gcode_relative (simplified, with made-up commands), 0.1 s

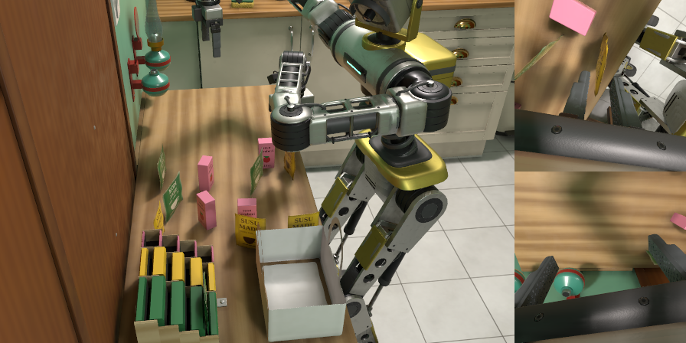R 380 -350 308, 0 0 -100, 0 100 0, 110. L 236 -91 134, 0 0 -100, -100 -2 0, 26. Base. Camera 732 1103 949, -26 -77 -59, -95 32 0

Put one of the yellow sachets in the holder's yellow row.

T2 G91 G1 X-0.2 Y-0.1 Z-12.8 A0.0 B0.0 C0.0 S23.0
